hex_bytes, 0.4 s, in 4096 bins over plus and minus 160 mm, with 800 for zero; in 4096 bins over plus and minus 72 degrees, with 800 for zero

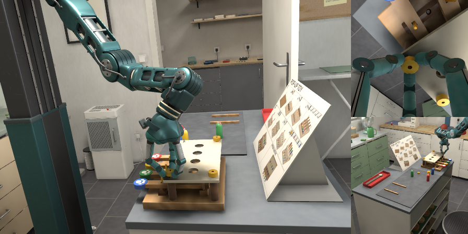R -52 353 705, 0 100 0, 97 0 23, 20, tips 0 -17 152, 16 9 152, -16 10 151. Base. Camera 466, -3 28 96, 100 10 0

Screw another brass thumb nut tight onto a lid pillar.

8037F97FB7FD7FE640D7B80078982388382882B77784883C800800800
